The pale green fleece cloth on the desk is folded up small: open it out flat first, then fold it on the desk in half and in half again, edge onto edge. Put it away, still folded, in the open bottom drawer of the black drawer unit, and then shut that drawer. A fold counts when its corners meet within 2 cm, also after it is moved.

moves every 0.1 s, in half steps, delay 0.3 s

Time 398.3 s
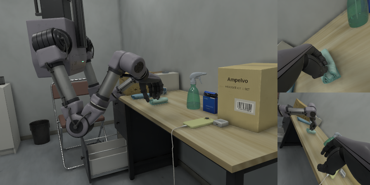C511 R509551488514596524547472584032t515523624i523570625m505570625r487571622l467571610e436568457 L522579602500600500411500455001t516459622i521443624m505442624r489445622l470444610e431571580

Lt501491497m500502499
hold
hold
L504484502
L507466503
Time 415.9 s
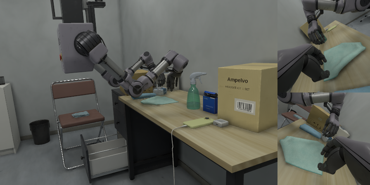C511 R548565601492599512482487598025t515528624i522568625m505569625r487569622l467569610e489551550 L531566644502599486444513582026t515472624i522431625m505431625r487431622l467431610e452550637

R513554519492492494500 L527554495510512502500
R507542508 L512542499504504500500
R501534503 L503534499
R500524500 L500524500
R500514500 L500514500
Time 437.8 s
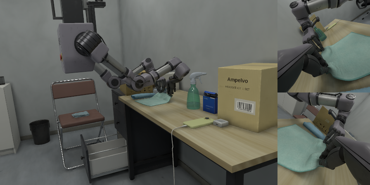C511 R547574616493597522459477588000t515537625i521551626m505550626r489547622l472548610e490546557 L532574642515597482446523581000t514463625i521450625m505450625r489453621l472452609e447554636

R431502459531512486500t502517494m500495497 L429502463496486467500
R427518457526514481500 L428518460502486468500
R430534461521514479500 L430532461507486470500
R444544469515512483500 L444542469507488479500
R463546480508508488500 L464546479506490487500
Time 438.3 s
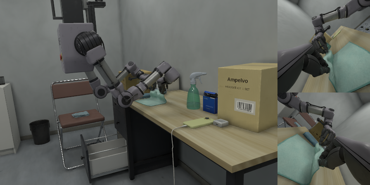C511 R531569607504586551462454580000t515538625i521551626m505551626r489547622l472548610e470565540 L516569634545586476451546574000t514462625i521450625m505450625r489453621l472452609e421569629

R483540490504506491500 L483542490506494492500
R491530496503504495500 L491530496504498495500
R495518497 L495516497
hold
L500502500500500500500
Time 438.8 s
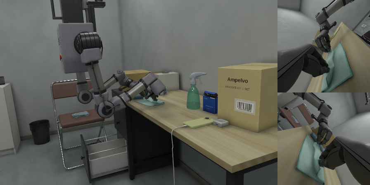C511 R519579600521578559463450578000t515538625i521551626m505551626r489547622l472548610e448572528 L504579627561578487452550572000t514462625i521450625m505450625r489453621l472452609e399572612

hold
L500500500
hold
hold
Rt502513495i499492497m500498498r500503500l499503500 Lt502485495i500505498m500501499r500497501l499497500
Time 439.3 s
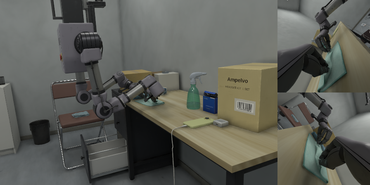C511 R519581600522577560463450578000t515538625i521551626m505551626r489547622l472548610e446572527 L503581627562578487452550572000t514462625i521450625m505450625r489453621l472452609e397572611

R496500498t501501498i501505500m500508499r499508500l498509501 L496500498t501498498i501493500m500491500r499487502l497488501
R495500497t500487500i502517500m500519501r498519501l496520501 L495500497t501512499i502481500m500480500r498476502l496480501
R491500496t500484500i502520500m500516500r498520500l496519500 L492502494t501517500i502480500m500484500r498481500l495478500
R492500494t500483500i502518499m500515500r499514500 L492500494t501518500i502482499m500485500r499491499l497487499
R490500493i501508499m500507499r499510499l499506499 L490500493i501492499m500493500r499494499l499494499
R486500491t500493500l499505499 L486500493t500508500i500498500m500496500l500498499
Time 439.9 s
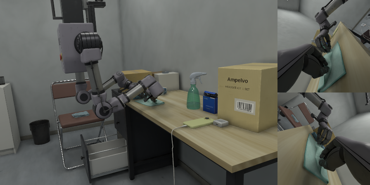C511 R518581599522577560463450578013t515533624i522560626m505562626r488559622l469561611e445572527 L503581626562578487452550572012t515466624i522440626m505437625r488436623l469437610e397572611

R480496491t500494500m500501500r500503500 L480496491
R477482483499500502500t501494501 L474482490496500503500l500499500
R478462476497500507500l500501500 L468462492495498506500
R491442472493500514500t501499500 L475442506493498514500t500499500
R514428471488504521500t500506500i500498500m500499500r500497500l501497500 L491428524490500522500t500497500
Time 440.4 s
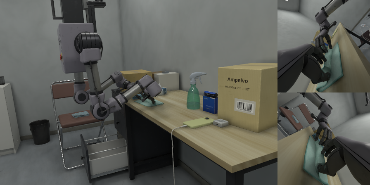C511 R514580597521577560464450578037t514520624i523572625m505572625r487573622l467573609e442573525 L499580624562578487452550572038t515481624i523428626m505428625r487427622l467427609e394571608

R536432475482510525500t500512498i500496499m500497499r500495500l501495500 L514432542489500528500
R549448481479516526500t499501500i500500501m500501500r500501500l500501500 L531448552492500532500
R553458481477518525500t500499500i500501500m500501500 L538460555496500533500
R556464480476520524500l499503500 L540464556497500534500
R551470482477518520500i500501500 L536468550497500530500
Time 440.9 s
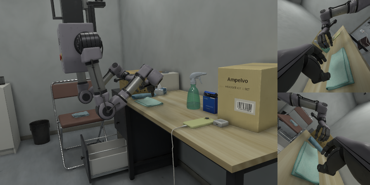C511 R516565590511586550476454585030t515525624i523570625m505571625r487569622l467570609e451572520 L496565629547586481443546568036t515479624i523428626m505428625r487427622l466427609e400572616

R540476485483514517500 L528476540498500523500
R522486490490508511500 L515486525498500514500
R509496495496504505500
hold
hold
